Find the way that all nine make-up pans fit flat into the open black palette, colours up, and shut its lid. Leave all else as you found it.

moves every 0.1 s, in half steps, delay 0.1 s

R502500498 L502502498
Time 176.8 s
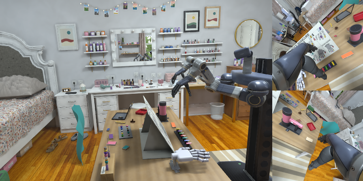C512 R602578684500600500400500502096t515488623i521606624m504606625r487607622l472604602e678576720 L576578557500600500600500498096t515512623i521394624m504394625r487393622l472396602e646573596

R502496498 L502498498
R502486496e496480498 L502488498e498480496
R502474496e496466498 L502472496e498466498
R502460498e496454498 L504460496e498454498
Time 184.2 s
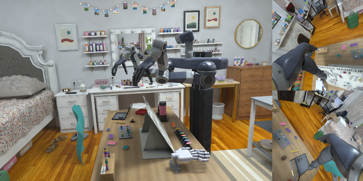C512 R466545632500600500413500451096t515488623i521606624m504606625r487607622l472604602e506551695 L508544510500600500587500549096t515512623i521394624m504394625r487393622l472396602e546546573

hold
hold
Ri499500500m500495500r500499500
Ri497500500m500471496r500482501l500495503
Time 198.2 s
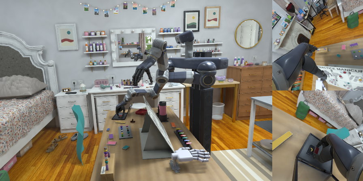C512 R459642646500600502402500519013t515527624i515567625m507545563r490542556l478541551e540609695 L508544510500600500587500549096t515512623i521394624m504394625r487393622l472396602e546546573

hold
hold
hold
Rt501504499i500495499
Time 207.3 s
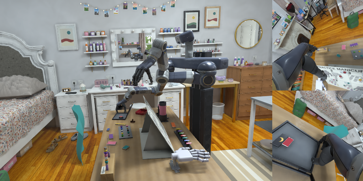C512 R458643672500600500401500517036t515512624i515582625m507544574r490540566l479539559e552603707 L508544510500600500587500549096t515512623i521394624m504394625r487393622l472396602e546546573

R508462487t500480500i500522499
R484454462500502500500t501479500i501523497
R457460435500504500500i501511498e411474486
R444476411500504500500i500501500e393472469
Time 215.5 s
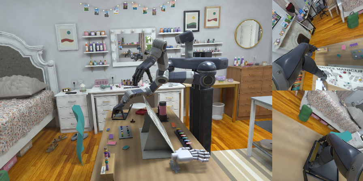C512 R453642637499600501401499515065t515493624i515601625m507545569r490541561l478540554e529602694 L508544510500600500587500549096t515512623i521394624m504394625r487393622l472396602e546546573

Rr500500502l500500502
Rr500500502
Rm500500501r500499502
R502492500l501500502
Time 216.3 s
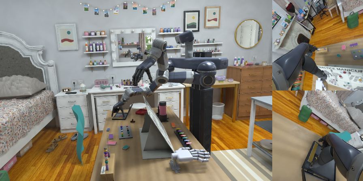C512 R454637637499600501401499515064t515493624i515601625m506544574r490540566l479540559e528601695 L508544510500600500587500549096t515512623i521394624m504394625r487393622l472396602e546546573

R508474499
R506484499
hold
hold
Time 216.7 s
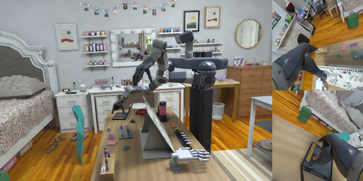C512 R455632637499600501401499515064t515493624i515601625m506544574r490540566l479540559e526599696 L508544510500600500587500549096t515512623i521394624m504394625r487393622l472396602e546546573

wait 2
R498500482500486500500t499509500i500493500
R492500461500468500500t499513500i500490500
R487502442500454500500t499512500i500490500
R484502432500446500500t500511500i500490500e467472490
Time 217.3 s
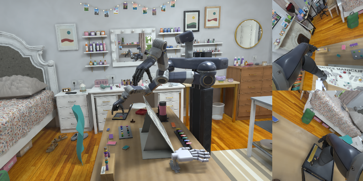C512 R454632632499600501400499503052t515501625i515593626m506544574r490540566l479540559e525598695 L509544510500600500587500549096t515512623i521394624m504394625r487393622l472396602e546546573

R484500426498442500500t500506500i500490500e461468487
R484500426498440500500t500505500i500497500e462468483
R484500426498438502500t500499500e459470475
R483500425498438502500t501504500i501497500m500500499l500500499e457470469
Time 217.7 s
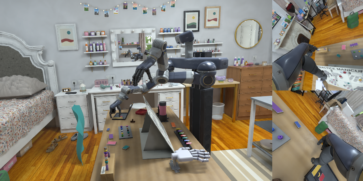C512 R450633617500600501408501461037t515511624i515582626m506544574r490540566l479540559e517592692 L508544510500600500587500549096t515512623i521394624m504394625r487393622l472396602e546546573

R483500425498440500500t500502500i500498500m501500500l500499500
R484500426498440500500t500503500i500498500
R485502424498440500500t500508499i500493499m500500498r500500498l500500498
R483502425500440502500t500499500i500499500m499500500r500500501l500500501
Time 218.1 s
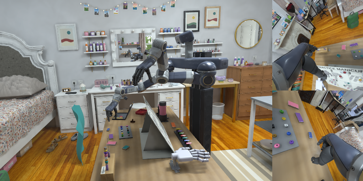C512 R445633599500600500439500421034t515514624i515581626m507544574r490540566l479539559e506586680 L508544510500600500587500549096t515512623i521394624m504394625r487393622l472396602e546546573

R484504426500440502500m500500501r500500501l500500501
R486506430500442500500t500496500
R490514446498452500500
R494518465498464502500
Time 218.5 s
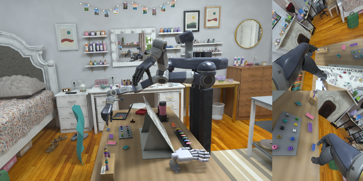C512 R441634585501600501474501403034t515513624i515580626m506544574r490540566l478539560e500584664 L508544510500600500587500549096t515512623i521394624m504394625r487393622l472396602e546546573

R498514484500480502500
hold
hold
hold
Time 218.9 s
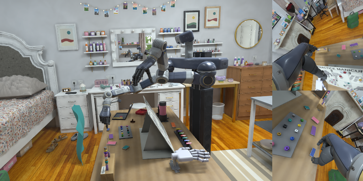C512 R440636580500600500491500400034t515513624i515580626m507544574r490540566l478539560e499582655 L508544510500600500587500549096t515512623i521394624m504394625r487393622l472396602e546546574

R502502500
hold
hold
hold
R504512498
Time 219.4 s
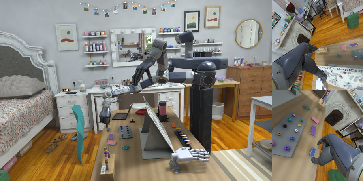C512 R440637580500600500491500400034t515513624i515580626m507544574r490540566l478539560e499582655 L508544510500600500587500549096t515512623i521394624m504394625r487393622l472396602e546546573

R504524498
R504528498500502500500
R504528498
R504524498
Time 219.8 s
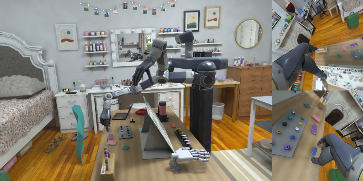C512 R440641580500600500490500400034t515513624i515580626m507544574r490540566l478539560e499584654 L508544510500600500587500549096t515512623i521394624m504394625r487393622l472396602e546546573

R502518500e499496494
R502510500
hold
hold
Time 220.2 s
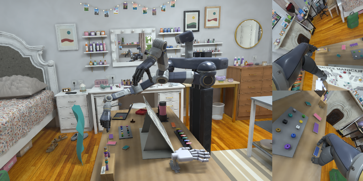C512 R440644579500600500490500400034t515513624i515580626m507544574r490540566l478539560e500585653 L509544510500600500587500549096t515512623i521394624m504394625r487393622l472396602e546546573

Rt500509500i500491499
Rt500503500i500497499
Rt500507499i500493499m500500498r500500498l501500498
Rt501509499i501492499m500500497r500500497
Rm500500497r500500497l501501497
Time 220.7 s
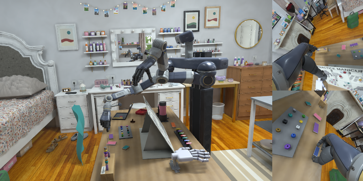C512 R440644579500600500490500400022t515521624i515573625m507544573r490540564l479539558e500585653 L508544510500600500587500549096t515512623i521394624m504394625r487393622l472396602e546546573

Rt500507499i501493499m500500497r500500497
Rt500507499i501493499m500500497r500500497l501500497
Rm500500497r500500497l500500498
Ri500492499m500500497r500500497l500500498
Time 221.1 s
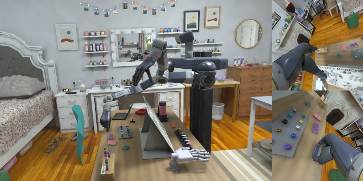C512 R440644579500600500490500400021t515522624i516572625m507544569r490540561l479539555e500585653 L508544510500600500587500549096t515512623i521394624m504394625r487393622l472396602e546546573

R504490500m500500497r500500497l500500498
R504470504
R513454524i501493499m500500497r500501498l500501498
R528452556500502500500
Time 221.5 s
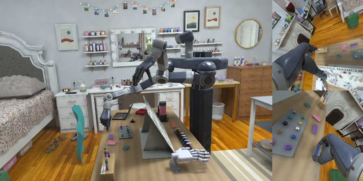C512 R441639582500600500490500400021t515522624i515572625m507544565r491540558l479540553e499584658 L508544510500600500587500549096t515512623i521394624m504394625r487393622l472396602e546546573

R542464585e520506603
R550480603500502500500m500501498r499501499l500501499e535512611
R554494611500504500500e550520607
R555500613e559522597
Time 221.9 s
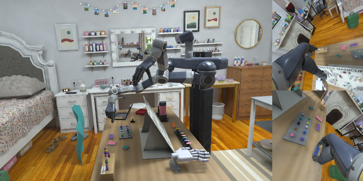C512 R450633600499600500488500401021t515522624i515572625m507545563r490541557l478541551e504586676 L508544510500600500587500549096t515512623i521394624m504394625r487393622l472396602e546546574

R555502613500502498500r500501499e566520588
R555502613500502498500e571518579
R552508607500502498500e571516567
R547520594500502498500e566516552
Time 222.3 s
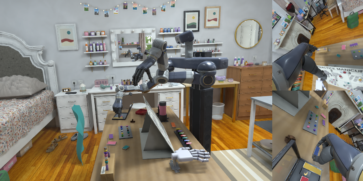C512 R463634627499600500485499401022t515522624i515572625m507545562r490542556l478541551e525593699 L509544510500600500587500549096t515512623i521394624m504394625r487393622l472396602e546546573

R534528570
R519534541
R510528517
R505514505
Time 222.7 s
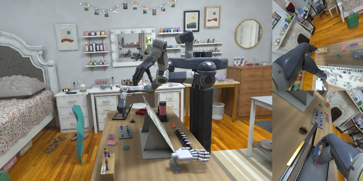C512 R467639637500600499485499401022t515522624i515572625m507545562r490542556l478541551e533597704 L509544510500600500587500549096t515512623i521394624m504394625r487393622l472396602e546546573

hold
hold
hold
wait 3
R504502500500500498500
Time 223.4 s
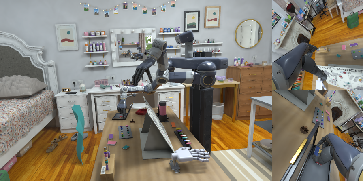C512 R468640637500600500485500401022t515522624i515572625m507545562r490542556l478541551e534597704 L508544510500600500587500549096t515512623i521394624m504394625r487393622l472396602e546546573

R506506501500498496500
R504508500
R502510498
R498508498
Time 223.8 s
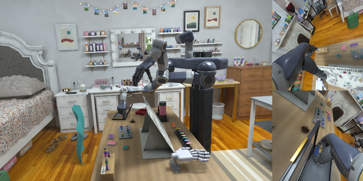C512 R468642637502600500486500401022t515522624i515572625m507545562r490542556l478541551e533597703 L508544510500600500587500549096t515512623i521394624m504394625r487393622l472396602e546546573

R496502500
hold
hold
R500502500
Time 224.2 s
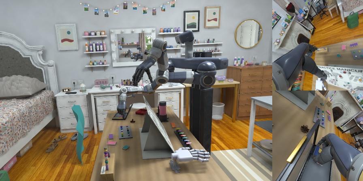C512 R467642637502600500486500401022t516522624i515572625m507545562r490542556l478541551e533597703 L509544510500600500587500549096t515512623i521394624m504394625r487393622l472396602e546546573

hold
Rt500506499i501494499
Rt500502500i500498500
Rt500499500i500501500
